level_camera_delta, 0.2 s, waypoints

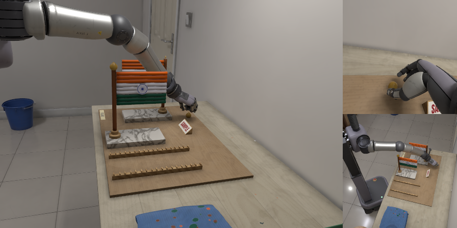R 103 410 1079, 15 86 48, 96 -1 -29, 23, tips 12 15 105, 12 64 106, 5 37 62, -9 34 55. Base. Camera 1257, 2 37 93, 100 -6 0

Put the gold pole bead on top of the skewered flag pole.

R500519500500501501501t500500500i500500500m500500500r500500499 B500500500
